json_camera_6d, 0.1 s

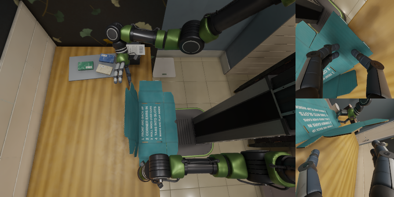R -115 -81 723, 7 100 -4, -27 -2 -96, 126, tips 0 -75 145, 12 74 147, -12 74 147. L 14 325 725, 12 18 98, -77 63 -2, 29, tips 0 25 146, 12 -21 147, -12 -21 147. Base. Camera 1675, 7 -33 -94
{"right": {"position": [-0.115, -0.081, 0.723], "rotation": [0.961, -0.075, -0.267, -0.269, -0.022, -0.963], "gripper": 0.126, "thumb": [0.000, -0.075, 0.145], "index": [0.012, 0.074, 0.147], "middle": [-0.012, 0.074, 0.147]}, "left": {"position": [0.014, 0.325, 0.725], "rotation": [0.622, 0.752, -0.220, -0.773, 0.634, -0.022], "gripper": 0.029, "thumb": [0.000, 0.025, 0.146], "index": [0.012, -0.021, 0.147], "middle": [-0.012, -0.021, 0.147]}, "base": [0.000, 0.000, 0.000]}

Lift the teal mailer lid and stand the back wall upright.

{"right": {"position": [-0.067, -0.099, 0.731], "rotation": [0.992, -0.036, -0.123, -0.123, -0.008, -0.992], "gripper": 0.126, "thumb": [0.000, -0.075, 0.145], "index": [0.012, 0.073, 0.147], "middle": [-0.012, 0.073, 0.147]}, "left": {"position": [0.014, 0.324, 0.720], "rotation": [0.621, 0.752, -0.221, -0.772, 0.635, -0.007], "gripper": 0.053, "thumb": [0.000, 0.049, 0.149], "index": [0.012, -0.021, 0.147], "middle": [-0.012, -0.021, 0.147]}, "base": [0.000, 0.000, 0.000]}
